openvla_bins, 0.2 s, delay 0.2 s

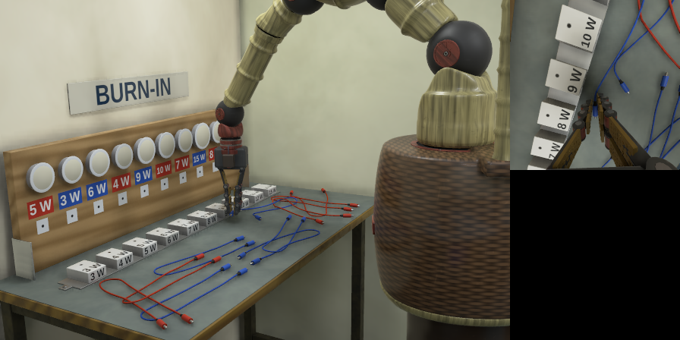R -64 109 1735, 3 98 19, 98 0 -17, 10. Base. Camera 1309, -3 -98 -22

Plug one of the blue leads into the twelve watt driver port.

128 105 145 162 120 106 0 128 128 128
